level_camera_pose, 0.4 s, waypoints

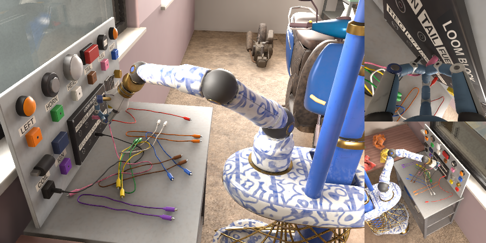R -297 598 1024, -64 76 9, -21 -28 94, 0, tips 0 -6 133, 6 4 131, -6 6 134. Base. Camera 742, 0 51 86, 100 -1 0
R426649506436576509479472594000t500500500i500500500m500500500 B500500500

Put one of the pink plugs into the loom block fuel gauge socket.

R425649506437577509479472594008t500516486i486491486m521486479 B499500500
